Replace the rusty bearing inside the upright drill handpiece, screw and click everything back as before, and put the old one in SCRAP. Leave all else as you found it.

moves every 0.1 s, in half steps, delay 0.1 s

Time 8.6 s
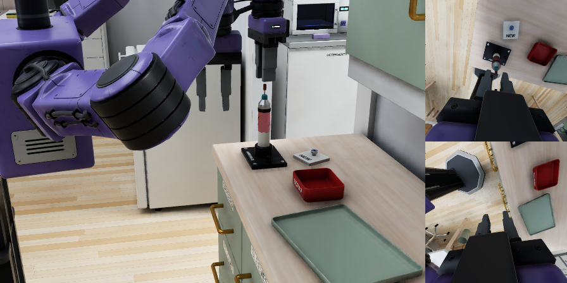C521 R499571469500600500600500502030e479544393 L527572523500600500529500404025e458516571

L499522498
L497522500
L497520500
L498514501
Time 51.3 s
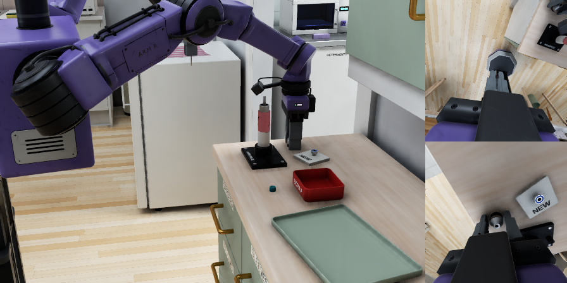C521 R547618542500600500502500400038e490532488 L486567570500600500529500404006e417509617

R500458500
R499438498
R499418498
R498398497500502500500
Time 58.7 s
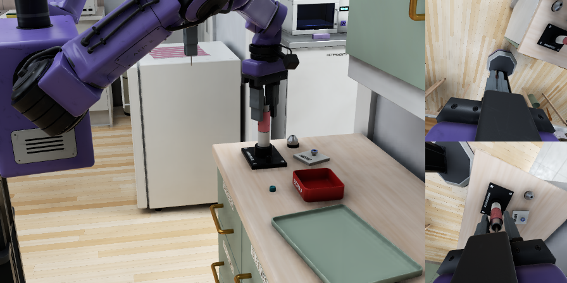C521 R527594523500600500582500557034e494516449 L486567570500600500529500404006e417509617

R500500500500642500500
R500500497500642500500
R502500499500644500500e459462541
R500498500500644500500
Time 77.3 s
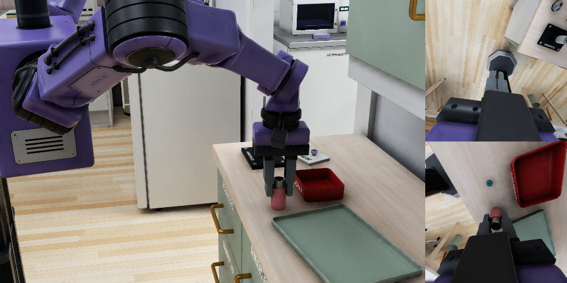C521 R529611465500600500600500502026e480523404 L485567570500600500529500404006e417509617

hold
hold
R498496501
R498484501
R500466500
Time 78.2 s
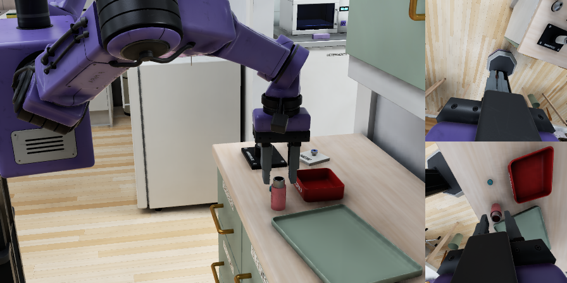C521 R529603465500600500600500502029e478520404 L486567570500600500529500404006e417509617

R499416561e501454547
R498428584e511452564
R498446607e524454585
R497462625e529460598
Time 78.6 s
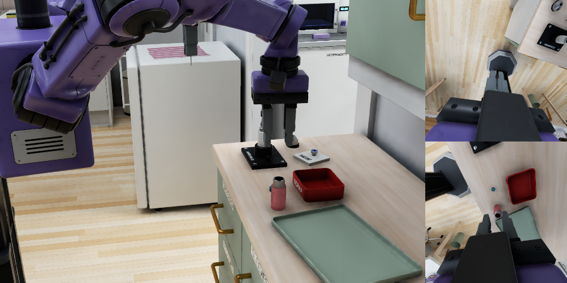C521 R528588474500600500600500502028e477513411 L485567569500600500529500404006e417509617

R496472634e532468609
R496474638e529476611
R497476635e526484611
R498480630e522492606
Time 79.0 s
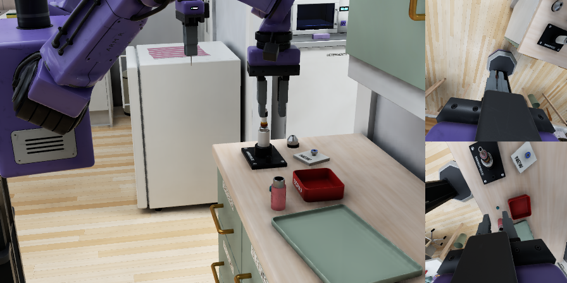C521 R528582496500600499600500502028e482507429 L486567570500600500529500404006e417509617

R497486612e518498594
R500490593e513502578
R499496568e509506558
R501498547
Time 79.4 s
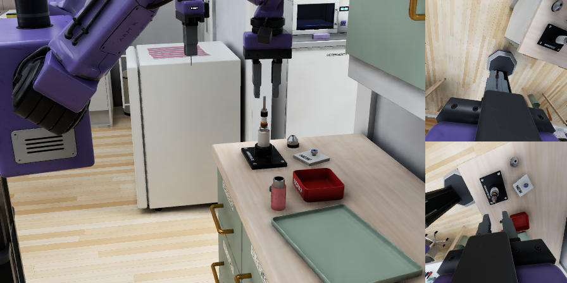C521 R527579517500600500600500502028e485506446 L486567570500600500529500404006e417509617

R499500526
hold
hold
hold
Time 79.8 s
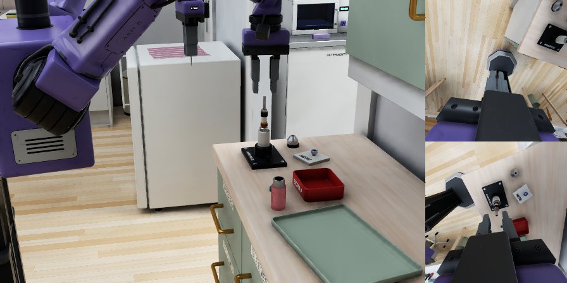C521 R527579523500600500600500502028e486507452 L486567570500600500529500404006e417509617

hold
hold
R500510500
R500520500
R502532499
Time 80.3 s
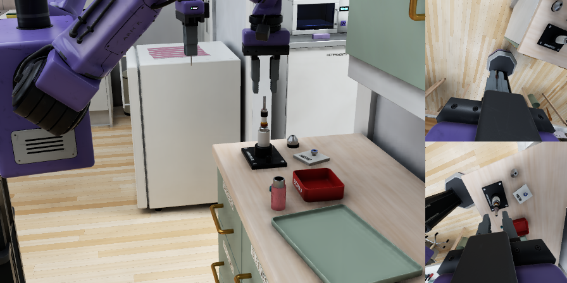C521 R527579523500600500600500502028e486507452 L486567570500600500529500404006e417509617

R502540499
R500544500
R500546500
R500538500
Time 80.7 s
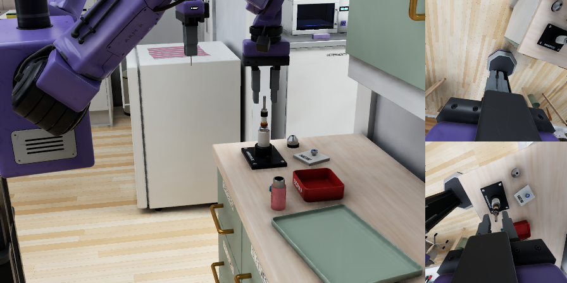C521 R527585523500600500600500502028e487508452 L486567570500600500529500404006e417509617

R500528500
hold
R499506498
hold
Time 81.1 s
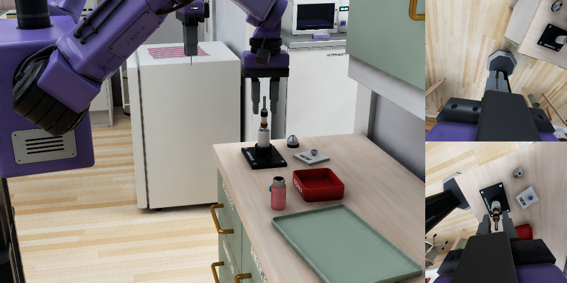C521 R527591523500600500600500502028e489510453 L486567570500600500529500404006e417509617

R500500500500500500472
R500500500
hold
hold
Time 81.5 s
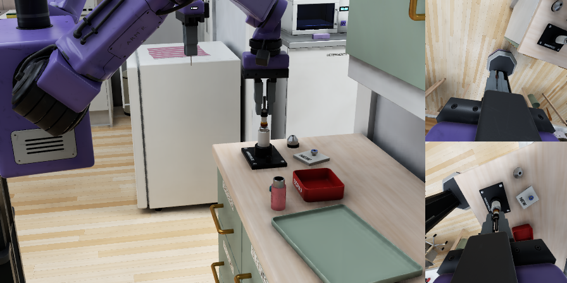C521 R527591523500600500600500502014e489510453 L486567570500600500529500404006e417509617

hold
R500508500
R500516500
R500522500
R500528500
R500530500
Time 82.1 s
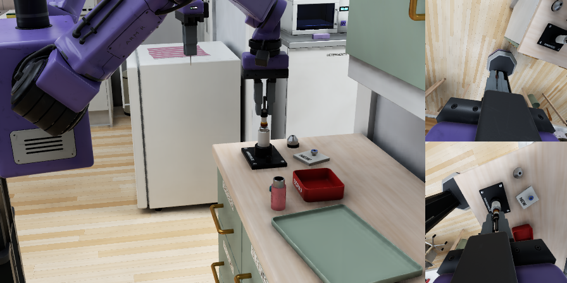C521 R527591523501600501600499502014e489510453 L485567569500600500529500404006e417509617

hold
hold
hold
hold
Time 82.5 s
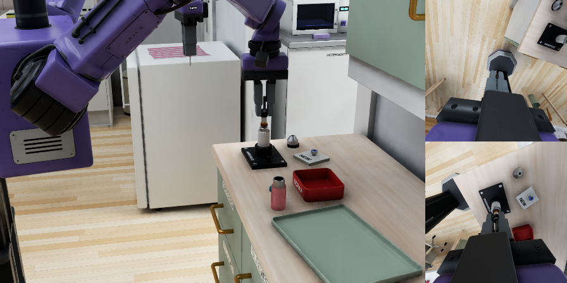C521 R527592523501600501600499502014e489510453 L485567569500600500529500404006e417509617

hold
hold
hold
hold
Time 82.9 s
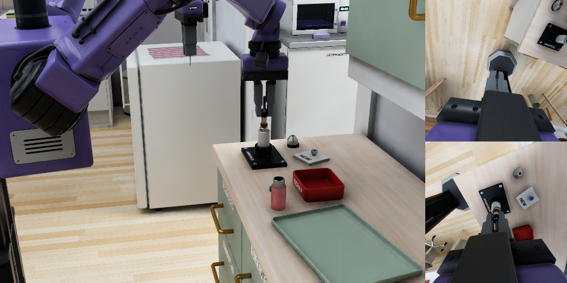C521 R527592523501600501600499502014e489510453 L485567569500600500529500404006e417509617

R500508500
R500494500
R500488500e501500494
R500484500
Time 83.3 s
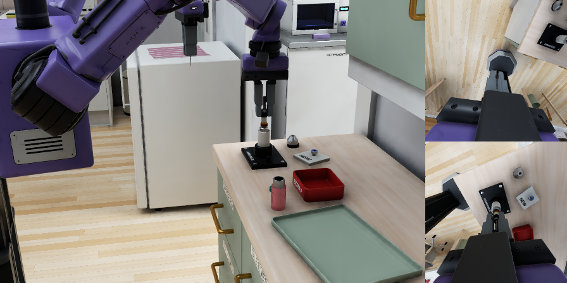C521 R527592523500600500600500502014e489510453 L485567570500600500529500404006e417509617

R500480500
R500476500
hold
R500476500
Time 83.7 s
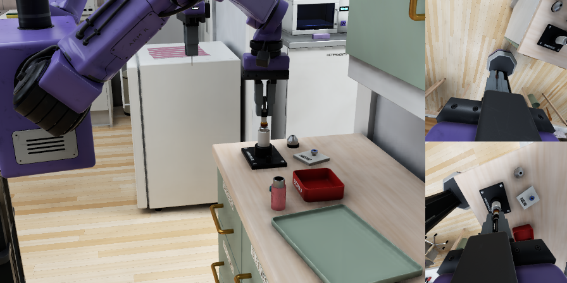C521 R527592523499600500600501502014e489510453 L486567570500600500529500404006e416509617

hold
hold
hold
R500490500
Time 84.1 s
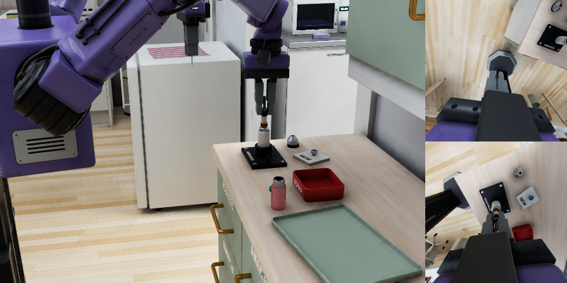C521 R527591523499600500600501502013e489510452 L486567570500600500529500404006e416509617

R500496500500500497513
R500498500
hold
hold
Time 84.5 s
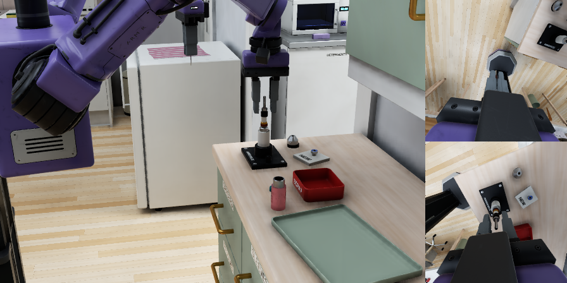C521 R527590523500600500600500502026e489510453 L485567570500600500529500404006e417509617

hold
R499498498
R497492500
R497490500
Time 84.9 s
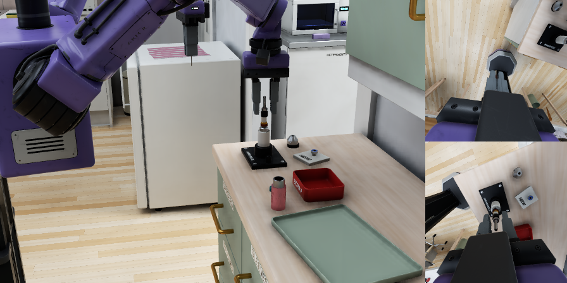C521 R527591523500600500600500502026e489510453 L486567570500600500529500404006e417509617

hold
hold
hold
R502500499500500500473
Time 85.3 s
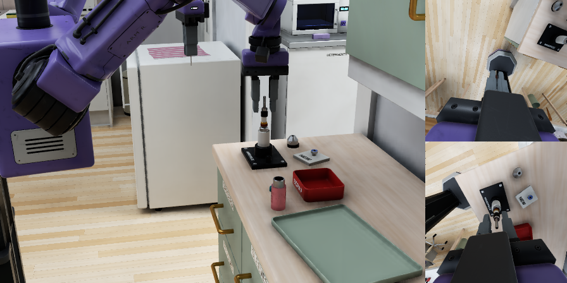C521 R527590523500600500600500502026e489509452 L486567570500600500529500404006e417509617

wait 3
R500498500
R500494500
R500492500
hold
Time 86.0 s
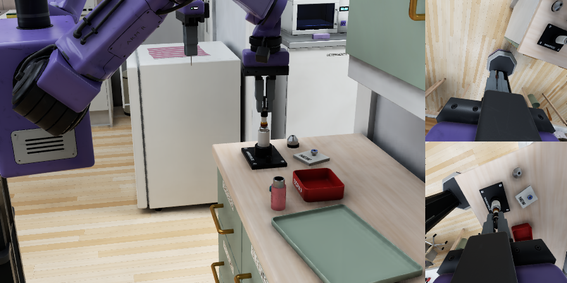C521 R527590523500600500600500502011e489509452 L486567570500600500529500404006e417509617

hold
hold
R500490500500450500500
R500488500500402500500
R500488500500364500500e536542465
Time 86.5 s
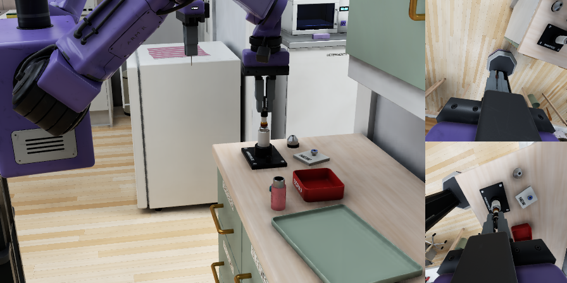C521 R527589523500600500600500508011e489510452 L486567570500600500529500404006e417509617

R499488498502354499500e536548465
R499488498502352499500e535550466
R500488500502352499500e531550474
R500488500500350500500e529548478
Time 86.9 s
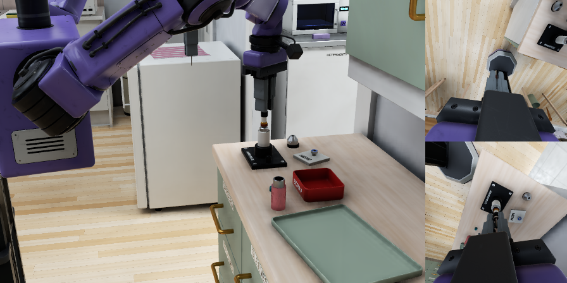C521 R527589523500600500561500579011e495518447 L486567570500600500529500404006e417509617

R500490500500366500500e524544485
R500490500502450499500e507514492
R500490500502544499500e490482503
R500490500502614499500e477456512
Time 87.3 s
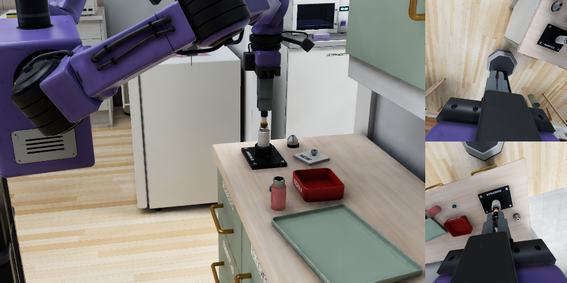C521 R527588523499600500492500600011e499525444 L486567570500600500529500404006e417509617

R500490500500642500500e470446520
R500490500499650498500e465444527
R500490500498652501500e462446529
R500490500500652500500e458446531
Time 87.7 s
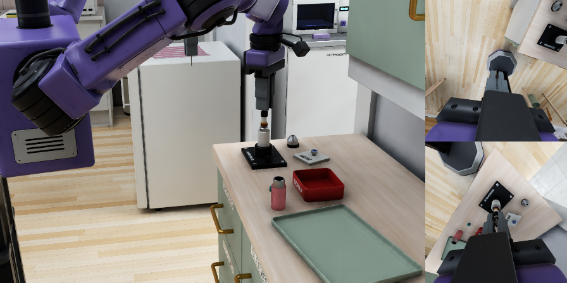C521 R527588523500600500561500580011e495517446 L486567570500600500529500404006e417509617

R500490500500652500500e458448534
R500490500499650498500e455450537
R500490500500650500500e453454541
R500490500500650500500e451458545
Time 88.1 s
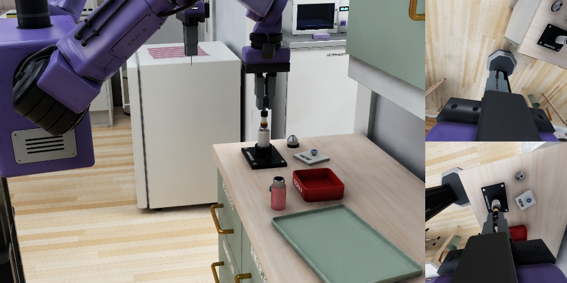C521 R527588523500600500600500502011e488509452 L486567570500600500529500404006e417509617

R500490500500652500500e448462547
R500488500500650500500e447466550
R500488500499650498500e449470551
R500488500499650498500
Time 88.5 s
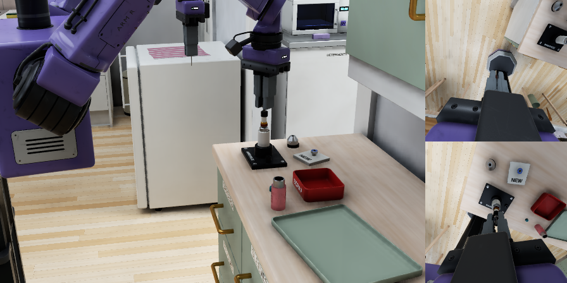C521 R527587523499600500564501423011e480503460 L486567570500600500529500404006e417509617

R500490500499642498500
R500490500502600499500
R500490500502552499500
hold
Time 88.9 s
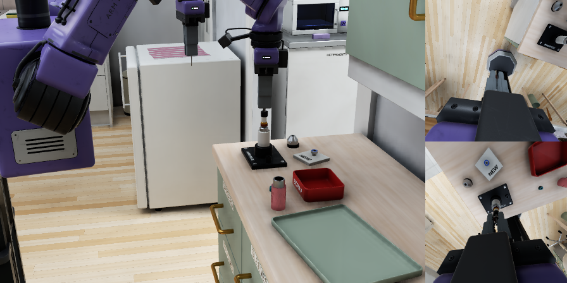C521 R527587523500600500488500401011e472499469 L486567570500600500529500404006e417509617

hold
hold
R500490500499450498500
R500490500499400498500
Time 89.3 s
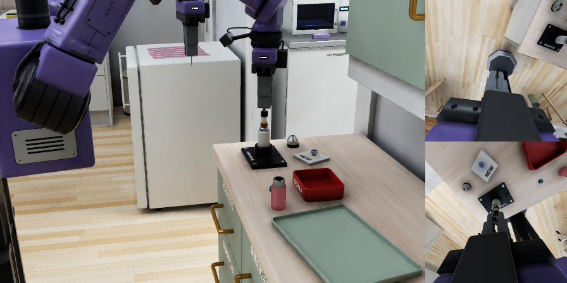C521 R527587523500600500480500402011e471499469 L486567570500600500529500404006e417509617

R500490500500364500500
R500490500500352500500e551522441
R500490500500350500500
R500490500500350500500
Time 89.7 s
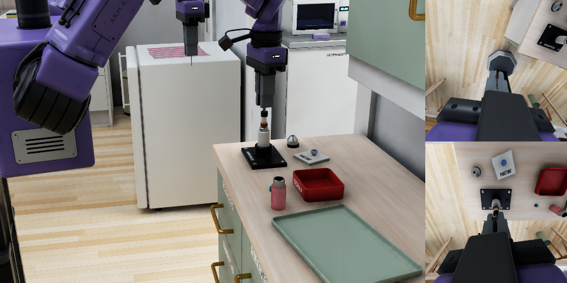C521 R527587523500600500545500411011e477501463 L486567570500600500529500404006e417509617

R500490500500350500500
R500492500500350500500
R500492500502350499500e545542453
R500492500502350499500e545546456
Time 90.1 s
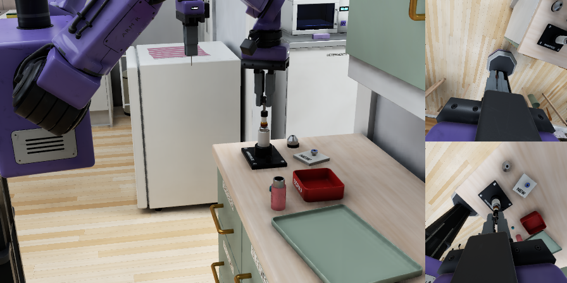C521 R527586523500600499598500480011e486506454 L486567570500600500529500404006e417509617

R500492500500350500500e543548460
R500492500500350500500e539550468
R500492500500352500500e535550473
R500492500500368500500e529544478
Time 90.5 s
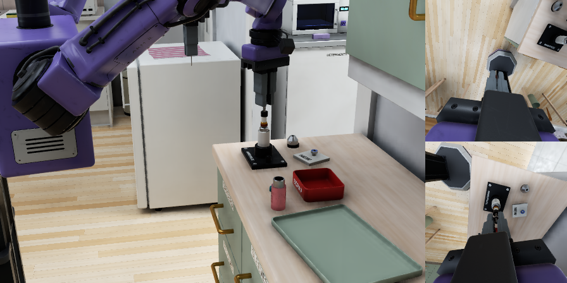C521 R527586523500600500577500564011e493515448 L486567570500600500529500404006e417509617

R500494500500450500500
R500494500500544500500
R500494500502614499500
R500494500500642500500e462450523
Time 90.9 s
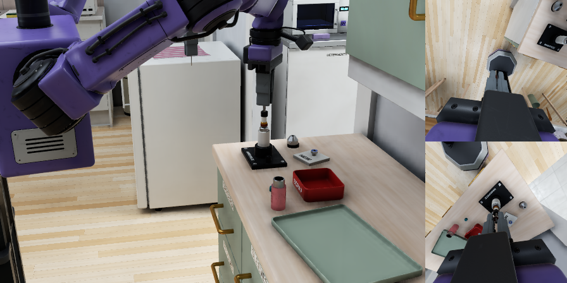C521 R527586523499600500545500589011e496519446 L486567570500600500529500404006e417509617

R500494500500650500500
R500492500500652500500e460452533
R500492500499652498500e455452537
R500492500500652500500e455456539
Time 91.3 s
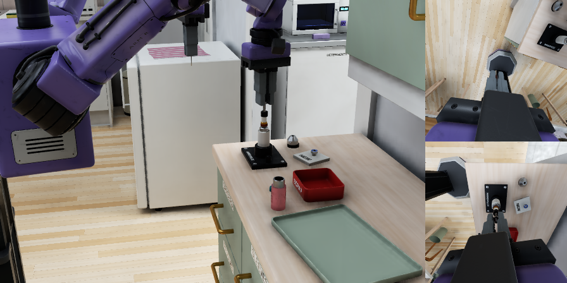C521 R527585523500600500597500525011e490510450 L486567570500600500529500404006e417509617

R500492500500650500500e451458545
R500492500500650500500e451462547
R500492500500650500500e450466550
R500492500500650500500e449472551
